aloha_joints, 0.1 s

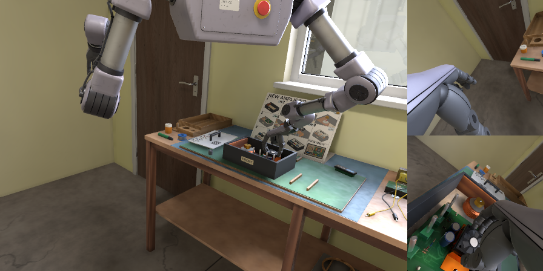R joints -40 33 108 44 -31 -27, 240 -378 74, 1 -1 -100, 90 44 0, 46, tips 16 13 124, 23 75 125, 5 74 124, -12 43 56, -28 40 51. L joints 3 19 132 15 -97 13, 440 319 352, 0 0 -100, -100 0 0, 96, tips 15 12 123, 26 -105 124, 5 -106 125, -16 -106 122, -40 -102 103. Torso joints 656. Base. Camera -756 329 536, 89 -33 -32, -33 -94 7
[0.046, 0.327, 2.312, 0.269, -1.685, 0.220, 1.00, 0.015, 0.012, 0.123, 0.026, -0.105, 0.124, 0.005, -0.106, 0.125, -0.016, -0.106, 0.122, -0.040, -0.102, 0.103, -0.696, 0.577, 1.891, 0.765, -0.539, -0.469, 0.48, 0.016, 0.013, 0.124, 0.023, 0.075, 0.125, 0.005, 0.074, 0.124, -0.012, 0.043, 0.056, -0.028, 0.040, 0.051, 0.656, 0.000, 0.000, 0.000]

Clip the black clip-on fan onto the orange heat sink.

[0.049, 0.334, 2.316, 0.275, -1.690, 0.226, 1.00, 0.015, 0.012, 0.123, 0.026, -0.105, 0.124, 0.005, -0.106, 0.125, -0.016, -0.106, 0.122, -0.040, -0.102, 0.103, -0.688, 0.565, 1.870, 0.776, -0.539, -0.494, 0.33, 0.020, 0.061, 0.108, 0.021, 0.052, 0.119, 0.005, 0.053, 0.117, -0.012, 0.043, 0.056, -0.028, 0.040, 0.051, 0.655, 0.000, 0.000, 0.000]
